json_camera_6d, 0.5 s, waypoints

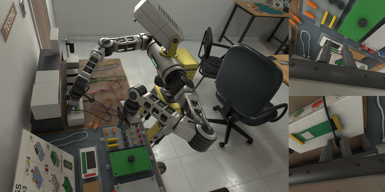R -409 70 1044, -51 65 56, 13 70 -70, 20. L -103 147 871, -37 76 54, 53 65 -55, 26. Base. Camera 902, 15 -71 -69
{"right": {"position": [-0.409, 0.070, 1.044], "rotation": [0.853, 0.285, 0.437, 0.125, 0.701, -0.702], "gripper": 0.020}, "left": {"position": [-0.103, 0.147, 0.871], "rotation": [0.764, -0.086, 0.640, 0.532, 0.645, -0.548], "gripper": 0.026}, "base": [0.000, 0.000, 0.000]}

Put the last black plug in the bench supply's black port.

{"right": {"position": [-0.403, 0.070, 1.046], "rotation": [0.854, 0.270, 0.444, 0.141, 0.702, -0.698], "gripper": 0.000}, "left": {"position": [-0.103, 0.147, 0.871], "rotation": [0.764, -0.086, 0.639, 0.532, 0.645, -0.548], "gripper": 0.026}, "base": [0.000, 0.000, 0.000]}
